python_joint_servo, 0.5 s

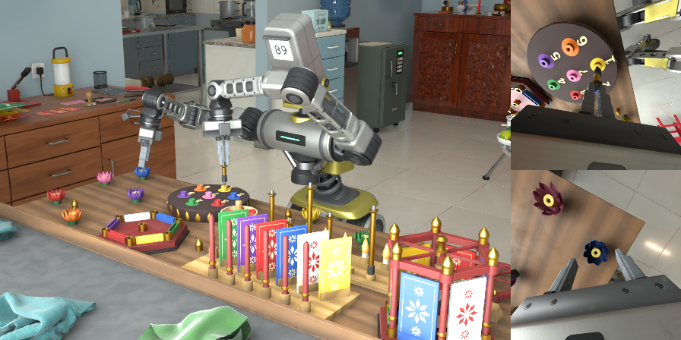R joints 143 96 -120 119 -95 108 -111, 327 -452 66, 14 -15 -98, -73 -68 0, 70. L joints 133 -8 -99 88 -52 89 -33, 309 -89 128, 11 18 -98, -85 53 0, 6. Torso joints 223. Base. Camera 1665 1308 680, -70 -66 -29, -68 73 -1
right.servo_j([2.489, 1.673, -2.090, 2.079, -1.654, 1.885, -1.941])
right.gripper.move(0.070)
left.servo_j([2.328, -0.148, -1.729, 1.540, -0.914, 1.552, -0.573])
left.gripper.move(0.006)
torso.move(0.223)
base.move(0.000, 0.000, 0.000)

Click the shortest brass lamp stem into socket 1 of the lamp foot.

right.servo_j([2.486, 1.670, -2.094, 2.074, -1.654, 1.881, -1.943])
left.servo_j([2.285, -0.160, -1.766, 1.579, -0.953, 1.492, -0.544])
left.gripper.move(0.000)
